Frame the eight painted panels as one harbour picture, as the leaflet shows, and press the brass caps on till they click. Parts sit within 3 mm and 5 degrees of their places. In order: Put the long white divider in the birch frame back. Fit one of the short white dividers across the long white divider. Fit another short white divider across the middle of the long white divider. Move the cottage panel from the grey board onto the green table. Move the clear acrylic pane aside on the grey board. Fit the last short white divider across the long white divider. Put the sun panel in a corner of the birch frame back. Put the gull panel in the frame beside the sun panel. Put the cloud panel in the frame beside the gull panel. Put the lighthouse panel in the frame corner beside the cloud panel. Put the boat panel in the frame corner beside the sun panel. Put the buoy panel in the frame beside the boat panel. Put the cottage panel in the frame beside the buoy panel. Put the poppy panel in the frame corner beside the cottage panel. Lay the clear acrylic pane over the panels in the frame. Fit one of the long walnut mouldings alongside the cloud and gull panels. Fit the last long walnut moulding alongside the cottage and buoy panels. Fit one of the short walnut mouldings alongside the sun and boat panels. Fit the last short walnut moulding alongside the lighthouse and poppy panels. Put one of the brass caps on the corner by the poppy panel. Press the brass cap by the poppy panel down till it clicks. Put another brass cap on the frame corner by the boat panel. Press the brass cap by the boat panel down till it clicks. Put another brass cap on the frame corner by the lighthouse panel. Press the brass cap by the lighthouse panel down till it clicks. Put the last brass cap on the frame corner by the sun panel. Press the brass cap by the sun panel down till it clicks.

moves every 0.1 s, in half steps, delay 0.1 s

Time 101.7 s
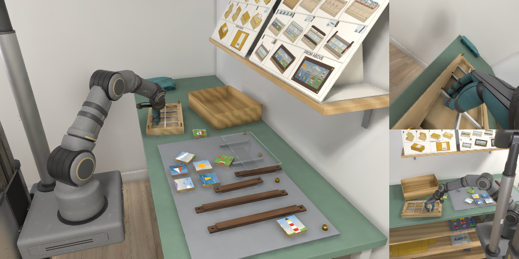C527 R452652564497600503494497600012t513526605i518551606m504551605e431574469

hold
Rt500499500
Rt500503501i499500500m499500500
hold
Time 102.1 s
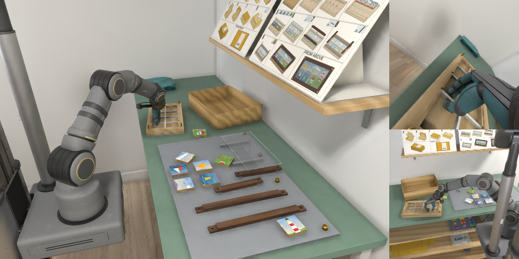C527 R452652564497600503494497600017t513523604i518553605m504552605e431574469

hold
Rt500503500
hold
R502498498
R502486498
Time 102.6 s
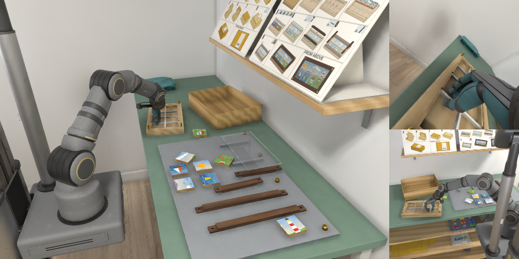C527 R452651563497600503494497600013t513527605i517553605m503552605e431574469

R502470498t499499499i500502500m500503500
R505442491t499492500i500508500m500508500
R511422480500498500500t500486500i500513500m500513500
R531426442500496500500t500482500i500516500m500516500
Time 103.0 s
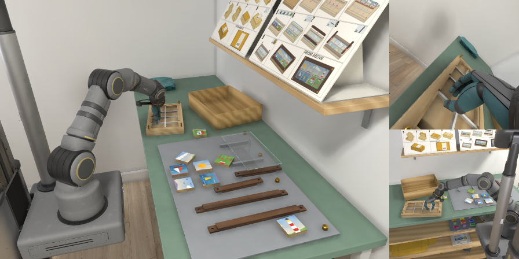C527 R452647563497600503494497600022t512523605i517557605m503557605e430573469

R554446401500494500500t500481500i500517500m500517500e503448433
R574470365498492498500t500484500i500514500m500515500
R584484343498490498500
R591494332498490498500
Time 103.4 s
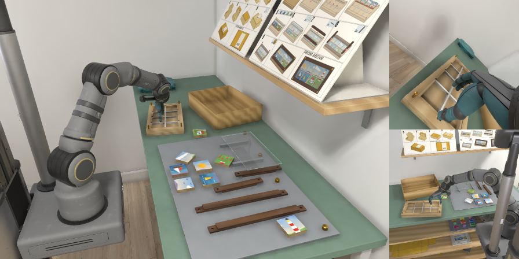C527 R459639550498600503491497600063t512502605i517577605m503577606e430566460

R592498328498490498500
R592500326498490498500
R592500326498490498500
R593500323498490498500
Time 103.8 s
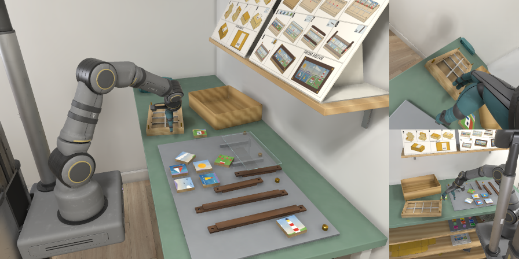C527 R473638524499600502486498599068t512499605i517579605m503580605e431560447

R593498323498490500500
R593498323498490500500
R594500325498490500500
R589500332498490498500
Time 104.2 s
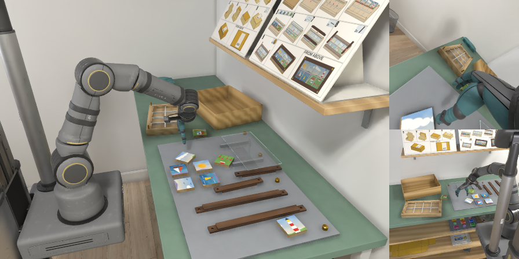C527 R486638498499600501481499598068t513499605i517579605m503580605e432558439

R583506346498490498500
R564524379498492498500
R544546415
R526556453
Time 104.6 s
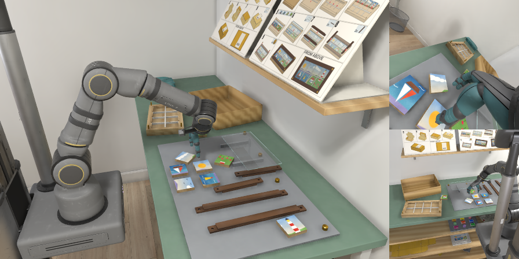C527 R497640476500600501476499597068t513499605i517579605m503580605e437560434

R512552476e526516508
R507536491
R501520496
hold
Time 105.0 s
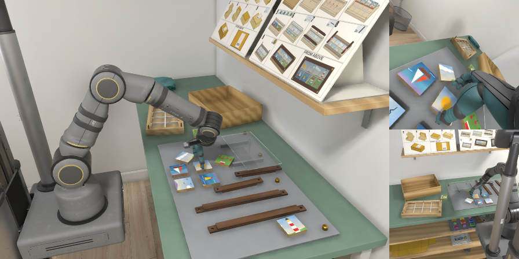C527 R500647472500600500476500597068t513499605i517579605m503580605e442562434

hold
R500500500
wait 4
R500500500
hold
hold
R500508502
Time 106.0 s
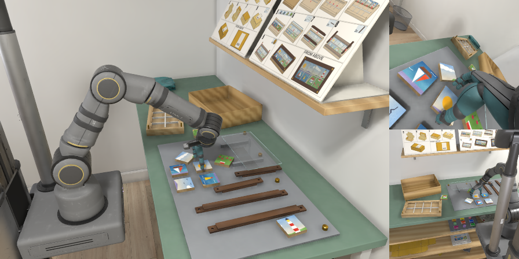C527 R500648472500600500476500597068t513499605i517579605m503580605e442562435

R498518502
R498526502
R500528502
R500520500
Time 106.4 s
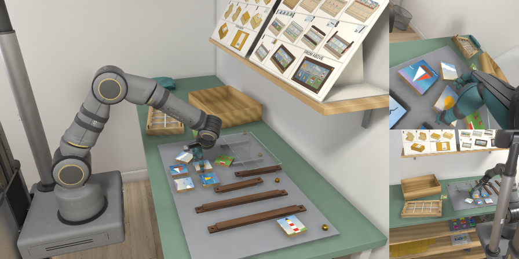C527 R499650473500600500476500597068t513499605i517579605m503580605e443563435

R500512500
hold
Rt500502500i500497500m500498500
Rt500504500i500495500m500495500
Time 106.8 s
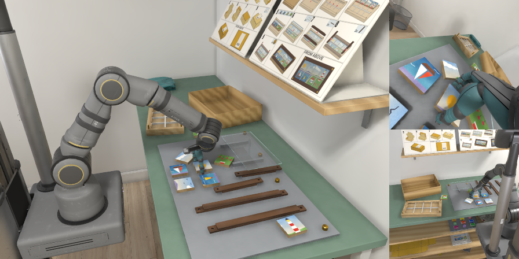C527 R499653473500600500476500597068t513499605i517579605m503580605e444564435

Ri500495500
Rt500504500i500495500m500495500
Rt500503500i500495500m500495500
Rt500504500i500495500m500495500
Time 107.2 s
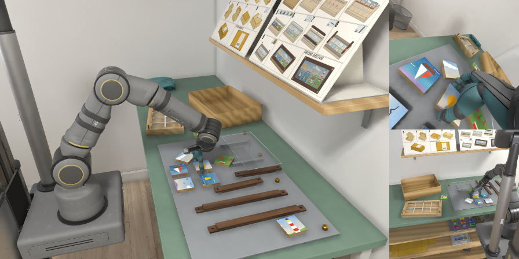C527 R499653473500600500476500597057t513503605i517573605m503574605e444564435

Rt500499500i501500500m500495500
Rt500501500i500499500m500499500
Rt500508500i500496500m500499499
Rt500514500i500492500m500498499
Rt501515499i500491499m501496499
